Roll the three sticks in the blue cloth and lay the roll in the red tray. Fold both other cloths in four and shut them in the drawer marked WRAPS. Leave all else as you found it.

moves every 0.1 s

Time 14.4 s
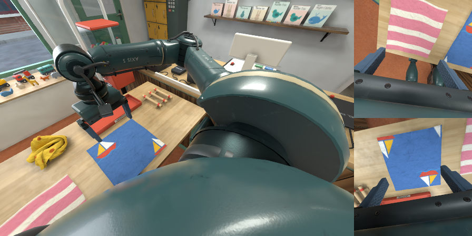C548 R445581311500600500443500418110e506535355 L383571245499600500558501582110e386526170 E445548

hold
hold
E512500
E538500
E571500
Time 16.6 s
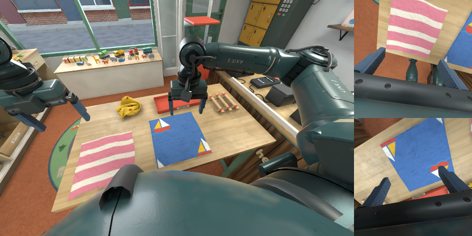C548 R508583330500600500400500496101e583536325 L413571308499600500594501534110e372526245 E480548

R513502507500517500500
R513503507500517500494
R514503508500518500500
R514503508500518500500
R513502508500518500500
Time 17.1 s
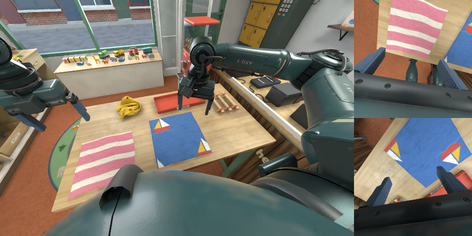C548 R515584334500600500404500529095e589537321 L413571308499600500594501534110e372526245 E480548

R513502507500517500495
R513502507500517500500
R513502508500518500497
R513502508500518500500
R513503508500518499497
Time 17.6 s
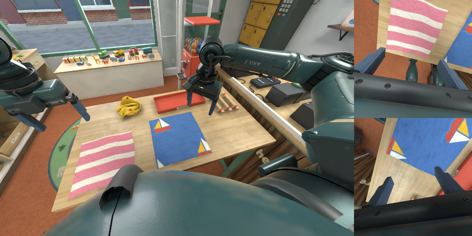C548 R522585338499600500419500559087e594538318 L413571308499600500594501534110e372526245 E480548

R513503508500518499500e509498495
R513503507500517500497e509498494
R513502507501517500500e509499493
R513502507500518500497
R513502508500518500500
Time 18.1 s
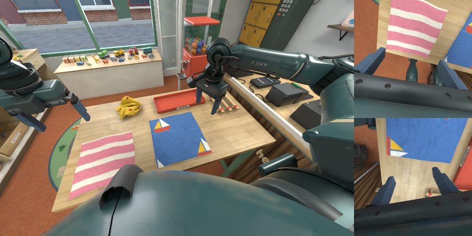C548 R529587342500600500443500582078e599538315 L413571308499600500594501534110e372526245 E480548

R513503508500517500497
R513503508500517500500
R513502508500518500497
R513503509500518500500
R512505509500517500500
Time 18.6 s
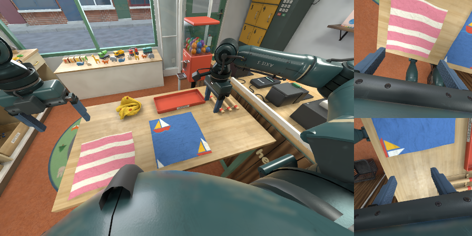C548 R536588347500600500473500596072e602538312 L413571308499600500594501534110e372526245 E480548

R512506510500517500500
R512506510501518500495
R512506510500518500500
R512506510500518500497
R511506511500517500500
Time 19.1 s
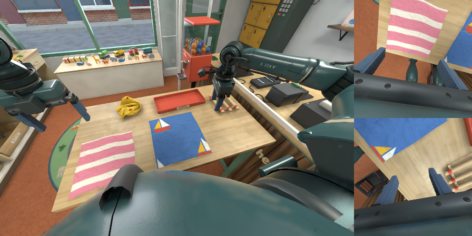C548 R542591352499600500506500600064e605539310 L413571308499600500594501534110e372526245 E480548

R511506511500517500497
R511505510500517499500
R512505510500518499500
R512506510500518500500
R512506510501518500495
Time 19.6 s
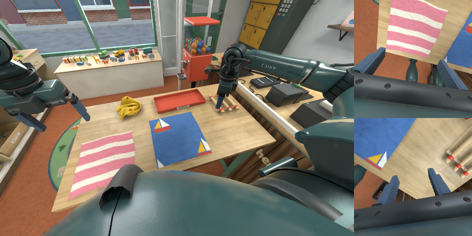C548 R548595358500600499538501592061e605540309 L413571308499600500594501534110e372526245 E480548

R511506511501517500500
R511505511500517500497e501499499
R512505510500517500500e501496500
R512506510500518500497e501498499
R512506510500518500500
